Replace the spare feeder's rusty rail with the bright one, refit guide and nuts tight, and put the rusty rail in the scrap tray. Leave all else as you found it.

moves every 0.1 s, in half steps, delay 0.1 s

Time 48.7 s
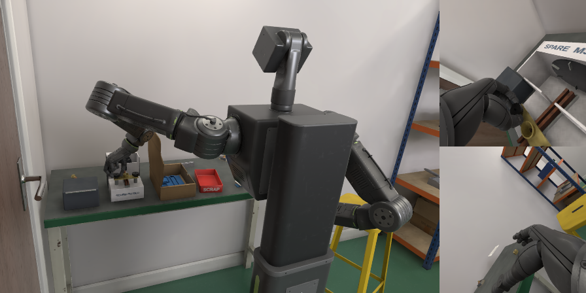C520 R584640558436495576576496564080t513490603i518589604m503590605r489590602l476588586e636615457 L412637534501600500599499516020t512478605i520445605m504445605r492464547l482465543e424554471

L503478496503628501500t500503499i500496500m500497499e486582343
L500482496503632501500m500497500e499580351
L497488495503632501500t500502500r500500503l500502502e511560376
L498492496503630501500m501499501r500501503l500501502
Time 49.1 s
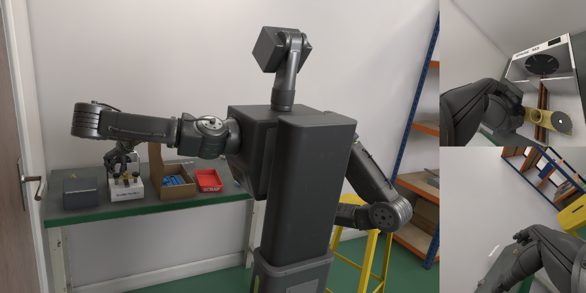C520 R584640558436494576576496564080t513490603i518589604m503590605r489590602l476588586e636615457 L412634534502600498583498445026t512480604i520441605m504442604r492464547l482465543e423566447

L499496498503628501500r500502506l500502505
L502498499504624500500r500501504l500501503
L500498500504622498500m500499500r500500503
L498496501504620498500r500500502l501500501
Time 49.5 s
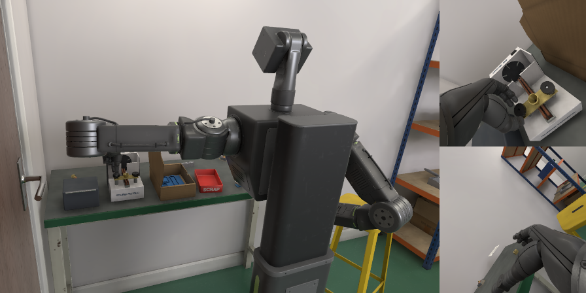C520 R584640558436494576576496564080t513490603i518589604m503590605r489590602l476588586e636615457 L412634533500600497522497403027t512481604i520441605m505441605r492466552l482467547e424569440

L499496503504624498500l501500501
L500494504504630498500r500500502
L503496505504632498500l500500501
L504498505504632498500r500500501l500500502
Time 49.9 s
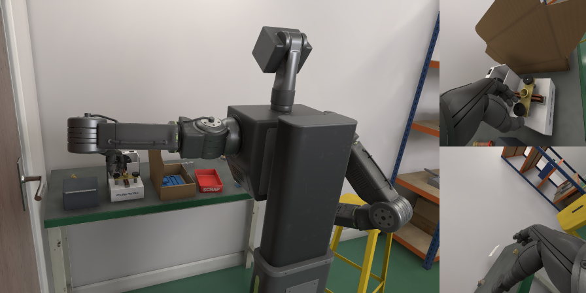C520 R584640558436494576576496564080t513490603i518589604m503590605r489590602l476588586e636615457 L411634533499600498451498413028t512481604i520441605m505440605r492466554l482467548e422568451

L506504504502632499500
Re498500501 L505512502502616499500e504502617
Re498500501 L507522501499588498500e509488604
L504520498498554501500e510478577
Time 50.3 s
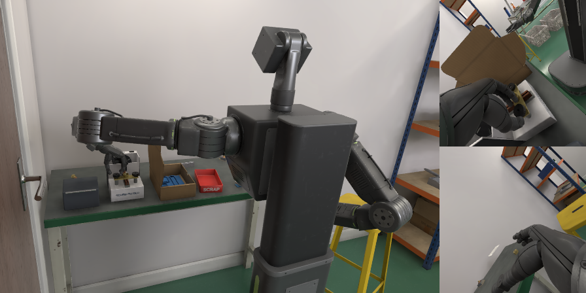C520 R584640558436495576576496564080t513490603i518589604m503590605r489590602l476588586e636615457 L412635534500600501405500469028t512481604i520441605m505440605r492466555l482467550e423568470

L501512497
L501504497499510503500m501499501
hold
Lm501497502
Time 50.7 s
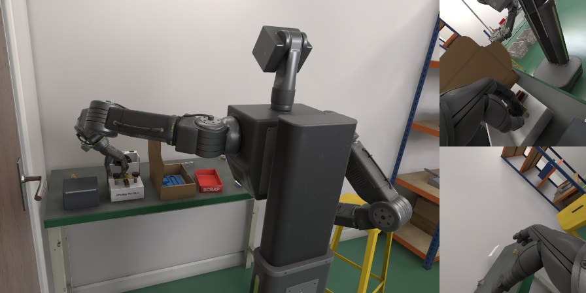C520 R585640558436495576576496564080t513490603i518589604m503590605r489590602l476588586e636615457 L412637534500600500401500485026t512481604i520441605m505443604r492466555l482467550e424566475

hold
Lt500495500i500505500m500503501
L504502498498496501500
L504502498498492501500t500495500m500501501
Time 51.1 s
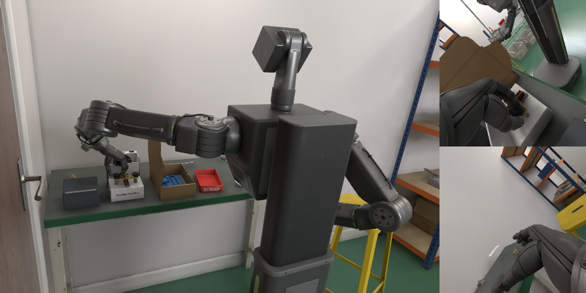C520 R584640558436494576576496564080t513490603i518589604m503590605r489590602l476588586e636615457 L412637534500600500401500485021t512478605i520444605m505445605r492466555l482467550e424566475

L504502498499488503500t501496499m500501500e495508485
L502502499499462503500t502484495i499506498m500506498r500500499l500500498
L502502499499424503500t503474490i498511496m499511495r500500497
L501502497500386500500t504472488i498512495m499512494l501500498e490512383
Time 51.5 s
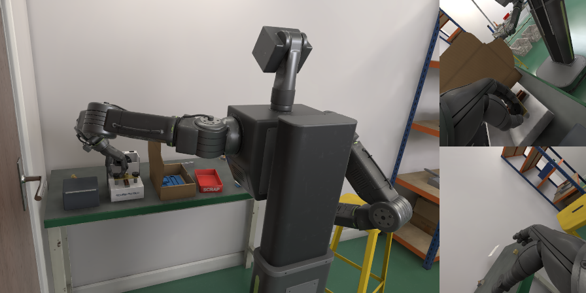C520 R584640558436495576576496564080t513490603i518589604m503590605r489590602l476588586e636615457 L412637534499600499409499459017t512475604i520446605m505446604r492466553l482467548e423567469

L501500497500368500500t503472488i498513495m499514494l501499498
L501500497501364502500m500513495r500500498
L502498499501366502500t504474489r500500498l500500498
L502500499503372501500i498514496r500500498l500500498
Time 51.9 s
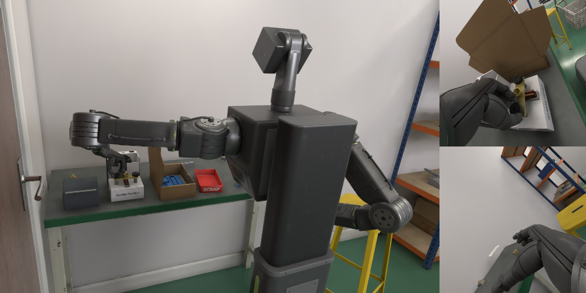C520 R585640558436494576576496564080t513490603i518589604m503590605r489590602l476588586e636616457 L412637533499600497456497410016t512474604i520446604m504446604r492466551l482466547e423568450

L503500501504378500500t503475490r500500498
L503500501504384500500t503476490i498513496m500513495r500500498l500500498
L503500501503384501500t502478491m500512495r500500498
L503500501503380501500t502479492i498512496m501511496r500499498l500499498
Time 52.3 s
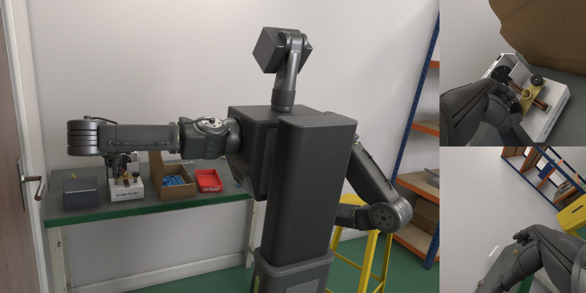C520 R585640558436494576576496564080t513490603i518589604m503590605r489590602l476588586e636616457 L412637533501600498525498403016t512474604i520446605m504446604r492466549l482467544e424569442

L501500502503372501500t502481493i499511496
L501498502504366503500
L501498502504370503500t503482494i498510497m500510496r499499499l500499499
L501498502502382504500
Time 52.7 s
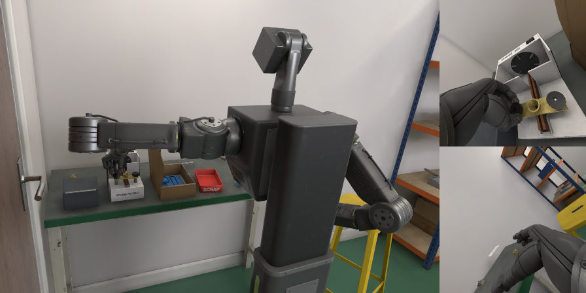C520 R585640558436494576576496564080t513490603i518589604m503590605r489590602l476588586e636616457 L412637534502600499585498447016t512475604i521446605m506446605r492465548l482465543e423568450

L504500503501394502500t503482494i498509497e496482595
L504502505500396500500i498508498m499509497e506440621
L504502503500390500500r500499500e520404638
L500498500499402503500i498509497m500510496e529408628
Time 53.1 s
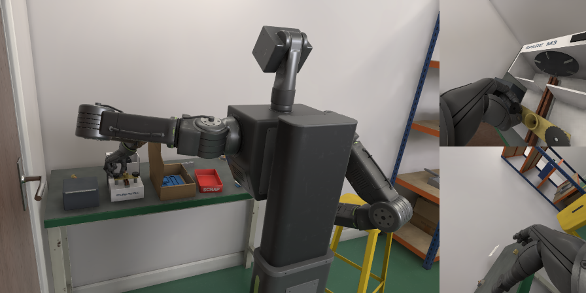C520 R584640557436494576576496564080t513490603i518589604m503590605r489590602l476588586e636615457 L412638534502600500600498507016t511474604i520446605m505445605r491464547l482465542e423560469

L497496499500436504500t504480493i498511496m500512495
L498498501500470504500t504479492i498512496
L500498500501492502500
Lt505478492
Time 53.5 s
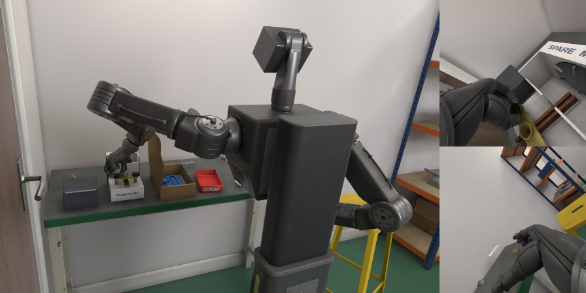C520 R585640558436494576576496564080t513490603i518589604m503590605r489590602l476588586e636615457 L412637534500600500594500535016t511475604i520446605m505446604r491464547l482465542e426553479

hold
L500498500500506500500t502487496i499506498m500506498
L502498499500516500500t500499500i500501500m500501500
L501496497500540500500t500501500i500499500m500499500e494494468
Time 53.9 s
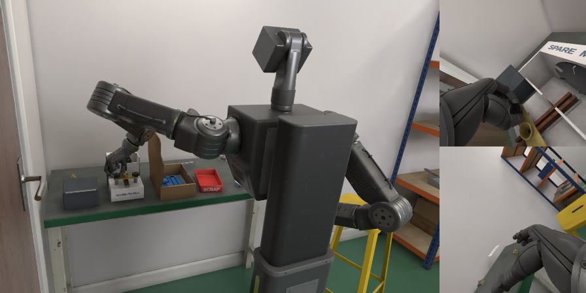C520 R585640558436494576576496564080t513490603i518589604m503590605r489590602l476588586e636615457 L412637534500600500595500530019t512477604i520446605m504445605r491464547l482465542e426553478

L501490497502578499500t500501500i500498500m500498500e484516424
L503484496502608499500t500501500i500498500m500498500e478546373
L503480496502626499500t499502500i500497500m500497500e482576343
L502480495503630501500t499502499i500498500e494582346
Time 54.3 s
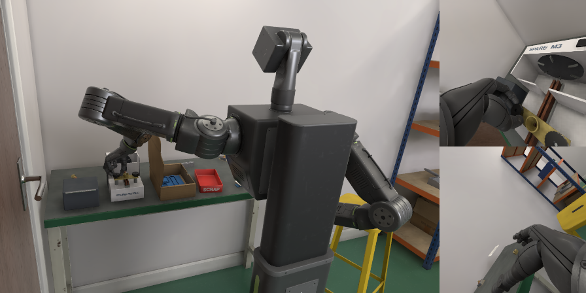C520 R585640558436494576576496564080t513490603i518589604m503590605r489590602l476588586e636615457 L412635534502600500598498478022t512478605i520444605m504443605r491464547l482465542e423559461

L498486496501632502500m500499500e507568369
L498492496501630502500t500502500i500499500m500499500r500502502l500501503
L499496498503628501500t501501500i500499500r500501503
L499496498502626499500i500498500m501499500r500502505l501502505
